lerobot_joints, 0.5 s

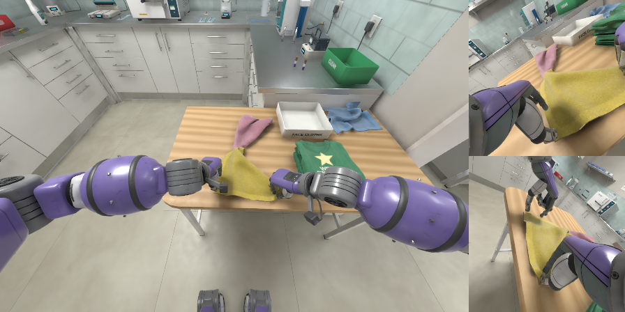R joints 53 63 -60 128 36 -48 22, 389 -144 816, 5 -2 -100, 72 69 2, 0, tips 15 38 123, 16 56 125, 7 45 63, -10 43 55. L joints 77 43 -83 125 20 -74 78, 430 58 831, -1 -8 -100, -99 16 -1, 27, tips 15 -18 124, 15 -76 126, 6 -44 74, -10 -40 66. Torso joints 434. Base. Head 0 52. Camera 160 0 1310, 62 0 -78, 0 -100 0
{"right_j1.pos": 53.0, "right_j2.pos": 62.8, "right_j3.pos": -60.3, "right_j4.pos": 128.2, "right_j5.pos": 36.1, "right_j6.pos": -48.4, "right_j7.pos": 22.3, "right_grip.pos": 0, "right_thumb_x.pos": 15.4, "right_thumb_y.pos": 38.3, "right_thumb_z.pos": 123.3, "right_index_x.pos": 16.2, "right_index_y.pos": 55.5, "right_index_z.pos": 124.7, "right_middle_x.pos": 6.7, "right_middle_y.pos": 44.9, "right_middle_z.pos": 62.7, "right_ring_x.pos": -9.9, "right_ring_y.pos": 43.0, "right_ring_z.pos": 55.5, "left_j1.pos": 76.6, "left_j2.pos": 43.1, "left_j3.pos": -83.3, "left_j4.pos": 124.6, "left_j5.pos": 20.5, "left_j6.pos": -73.9, "left_j7.pos": 77.5, "left_grip.pos": 28, "left_thumb_x.pos": 14.6, "left_thumb_y.pos": -17.7, "left_thumb_z.pos": 124.0, "left_index_x.pos": 15.2, "left_index_y.pos": -75.9, "left_index_z.pos": 125.6, "left_middle_x.pos": 6.1, "left_middle_y.pos": -44.0, "left_middle_z.pos": 73.9, "left_ring_x.pos": -10.0, "left_ring_y.pos": -40.1, "left_ring_z.pos": 66.2, "t1.pos": 434.0, "forward.pos": 0.0, "left.pos": 0.0, "turn_left.pos": 0.0, "pan.pos": -0.1, "tilt.pos": 51.7}

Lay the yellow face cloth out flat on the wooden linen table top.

{"right_j1.pos": 52.8, "right_j2.pos": 62.7, "right_j3.pos": -60.4, "right_j4.pos": 127.8, "right_j5.pos": 36.0, "right_j6.pos": -48.2, "right_j7.pos": 22.1, "right_grip.pos": 0, "right_thumb_x.pos": 16.5, "right_thumb_y.pos": 52.5, "right_thumb_z.pos": 118.2, "right_index_x.pos": 18.2, "right_index_y.pos": 41.9, "right_index_z.pos": 119.5, "right_middle_x.pos": 6.7, "right_middle_y.pos": 44.9, "right_middle_z.pos": 62.6, "right_ring_x.pos": -9.9, "right_ring_y.pos": 43.0, "right_ring_z.pos": 55.4, "left_j1.pos": 74.9, "left_j2.pos": 43.0, "left_j3.pos": -83.2, "left_j4.pos": 123.4, "left_j5.pos": 18.9, "left_j6.pos": -74.4, "left_j7.pos": 79.5, "left_grip.pos": 28, "left_thumb_x.pos": 14.7, "left_thumb_y.pos": -17.5, "left_thumb_z.pos": 124.0, "left_index_x.pos": 15.2, "left_index_y.pos": -75.9, "left_index_z.pos": 125.5, "left_middle_x.pos": 6.1, "left_middle_y.pos": -44.0, "left_middle_z.pos": 74.0, "left_ring_x.pos": -10.0, "left_ring_y.pos": -40.1, "left_ring_z.pos": 66.3, "t1.pos": 433.9, "forward.pos": 0.2, "left.pos": 0.0, "turn_left.pos": 0.0, "pan.pos": -0.1, "tilt.pos": 51.7}
